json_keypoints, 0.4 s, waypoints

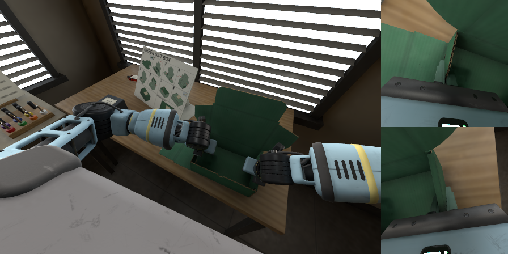R 479 -117 22, 41 -3 -91, -7 -100 0, 10. L 503 105 20, 39 1 -92, 3 -100 0, 2. Base. Head 22 48. Camera 172 29 537, 62 25 -74, 37 -93 0
{"right": {"points": [429.3, -113.9, 131.4, 479.6, -102.4, 22.0, 477.5, -132.2, 22.0]}, "left": {"points": [456.1, 103.9, 129.9, 503.7, 94.2, 19.6, 503.1, 116.4, 19.6]}, "base": [0.0, 0.0, 0.000], "head": [0.383, 0.839]}

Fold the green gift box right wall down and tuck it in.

{"right": {"points": [428.2, -114.2, 129.4, 480.0, -106.7, 20.9, 478.7, -126.6, 20.8]}, "left": {"points": [458.4, 103.2, 130.4, 504.9, 85.5, 19.7, 504.2, 121.8, 19.5]}, "base": [0.1, -0.1, 0.001], "head": [0.373, 0.837]}
